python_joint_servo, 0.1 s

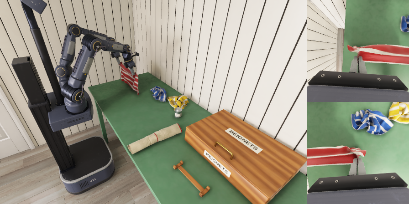R joints -29 38 -8 80 -21 58 30, 561 -63 222, 24 1 -97, 1 -100 0, 3. L joints -27 31 -38 85 0 53 -6, 558 252 221, 24 0 -97, 0 -100 0, 3. Torso joints 509. Base. Camera 19 -1288 794, 43 72 -55, 85 -52 -1
right.servo_j([-0.500, 0.664, -0.148, 1.395, -0.375, 1.013, 0.522])
right.gripper.move(0.003)
left.servo_j([-0.479, 0.543, -0.659, 1.486, -0.005, 0.928, -0.097])
left.gripper.move(0.003)
torso.move(0.509)
base.move(0.000, 0.000, 0.000)

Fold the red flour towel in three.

right.servo_j([-0.508, 0.646, -0.149, 1.460, -0.374, 0.988, 0.542])
left.servo_j([-0.491, 0.522, -0.665, 1.552, -0.018, 0.900, -0.091])
